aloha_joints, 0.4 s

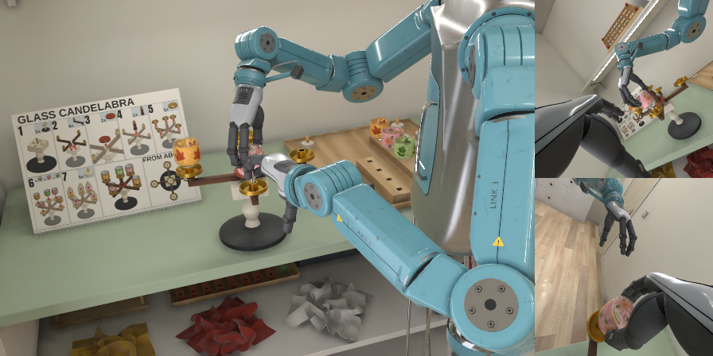R joints 47 22 -36 99 65 -87 -27, 461 -73 254, 0 0 -100, 25 97 0, 51, tips 15 13 124, 24 79 125, 7 79 125. L joints 4 46 -24 134 45 -35 -2, 389 107 254, 38 -42 -83, -55 61 -56, 96, tips 15 12 123, 21 -106 124, 4 -106 125. Torso joints 418. Base. Camera 195 1049 763, 18 -88 -44, -98 -17 -8
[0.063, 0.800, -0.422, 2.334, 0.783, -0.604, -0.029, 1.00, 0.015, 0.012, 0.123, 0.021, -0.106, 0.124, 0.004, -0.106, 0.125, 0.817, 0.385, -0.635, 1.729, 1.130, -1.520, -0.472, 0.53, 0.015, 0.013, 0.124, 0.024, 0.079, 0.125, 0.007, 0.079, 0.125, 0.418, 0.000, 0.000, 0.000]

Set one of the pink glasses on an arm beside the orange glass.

[0.063, 0.800, -0.422, 2.334, 0.783, -0.604, -0.029, 1.00, 0.015, 0.012, 0.123, 0.021, -0.106, 0.124, 0.004, -0.106, 0.125, 0.799, 0.387, -0.642, 1.720, 1.120, -1.499, -0.488, 0.37, 0.016, 0.023, 0.123, 0.023, 0.073, 0.125, 0.007, 0.074, 0.124, 0.418, 0.000, 0.000, 0.000]
